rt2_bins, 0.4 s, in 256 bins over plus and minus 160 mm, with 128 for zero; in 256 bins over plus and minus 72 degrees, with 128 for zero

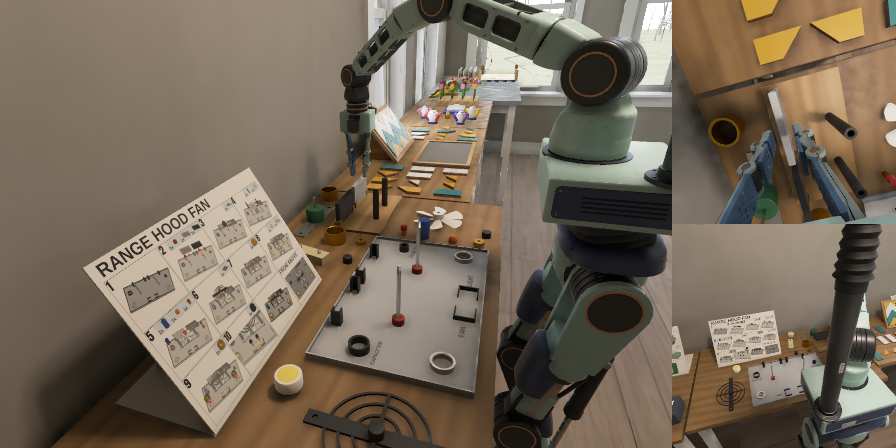R 591 -307 115, 0 0 -100, -100 -1 0, 28. Base. Camera 176 883 535, 35 -83 -44, -93 -37 -5

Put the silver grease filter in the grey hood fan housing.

0 129 129 108 128 128 128 204 128 128 128
